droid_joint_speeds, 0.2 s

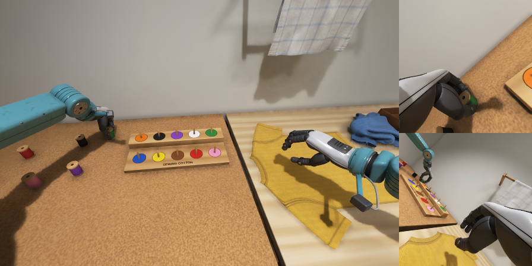R joints 107 82 -115 121 -21 -7 102, 545 -260 897, 49 33 -81, 67 46 59, 24, tips 15 27 124, 21 66 125, 4 66 125. L joints 94 42 -87 65 61 -55 42, 713 343 832, 0 1 -100, -98 -17 0, 23, tips 15 -28 124, 21 -66 126, 4 -65 126. Torso joints 198. Base. Head 0 40. Camera 201 0 1260, 76 0 -64, 0 -100 0

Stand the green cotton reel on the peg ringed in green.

[0.00, 0.00, 0.00, 0.00, 0.00, 0.00, 0.00, 0.75, 0.000, 0.000, 0.000, 0.000, 0.000, 0.000, 0.000, 0.000, 0.000, 0.16, 0.03, 0.08, 0.08, 0.08, -0.23, -0.08, 0.92, 0.000, 0.000, 0.000, 0.000, 0.000, 0.000, 0.000, 0.000, 0.000, 0.000, 0.000, 0.000, 0.00, 0.00, 0.00]
